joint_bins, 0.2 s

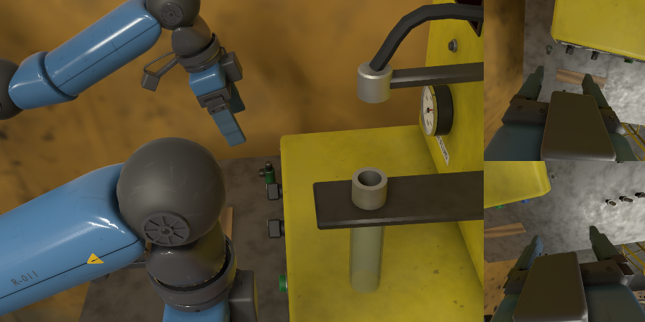R joints 0 49 65 0 -114 0, 683 -216 264, 0 0 -100, 0 -100 0, 94. L joints 1 35 81 -1 -101 0, 680 234 218, 27 2 -96, 3 -100 -1, 77. Torso joints 817. Camera 767 -487 738, -9 76 -64, 99 2 -12

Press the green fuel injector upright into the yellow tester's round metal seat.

128 128 129 128 127 128 255 131 104 144 128 164 128 196 128
